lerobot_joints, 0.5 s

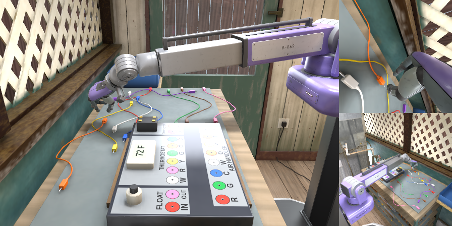R joints -11 84 249 -39 -55 17, 873 44 70, -1 -50 -86, 100 -3 0, 9, tips 15 28 122, 15 67 123, 6 36 87, -9 32 79, -18 32 70. Torso joints 686. Base. Camera 647 988 467, -2 -92 -40, -100 2 0
{"j1.pos": -10.6, "j2.pos": 84.2, "j3.pos": 249.5, "j4.pos": -39.4, "j5.pos": -55.2, "j6.pos": 16.8, "grip.pos": 9, "thumb_x.pos": 15.3, "thumb_y.pos": 27.9, "thumb_z.pos": 122.3, "index_x.pos": 15.3, "index_y.pos": 67.3, "index_z.pos": 122.6, "middle_x.pos": 6.2, "middle_y.pos": 36.1, "middle_z.pos": 87.3, "ring_x.pos": -8.7, "ring_y.pos": 31.6, "ring_z.pos": 78.5, "little_x.pos": -18.3, "little_y.pos": 32.4, "little_z.pos": 70.5, "t1.pos": 686.2, "forward.pos": 0.0, "left.pos": 0.0, "turn_left.pos": 0.0}

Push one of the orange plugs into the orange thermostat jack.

{"j1.pos": -13.2, "j2.pos": 81.4, "j3.pos": 267.4, "j4.pos": -51.9, "j5.pos": -59.4, "j6.pos": 21.0, "grip.pos": 9, "thumb_x.pos": 15.1, "thumb_y.pos": 28.1, "thumb_z.pos": 122.3, "index_x.pos": 14.4, "index_y.pos": 67.4, "index_z.pos": 122.9, "middle_x.pos": 7.0, "middle_y.pos": 36.5, "middle_z.pos": 86.8, "ring_x.pos": -8.7, "ring_y.pos": 31.5, "ring_z.pos": 77.9, "little_x.pos": -18.0, "little_y.pos": 32.6, "little_z.pos": 71.4, "t1.pos": 686.2, "forward.pos": -0.1, "left.pos": -0.2, "turn_left.pos": 0.0}
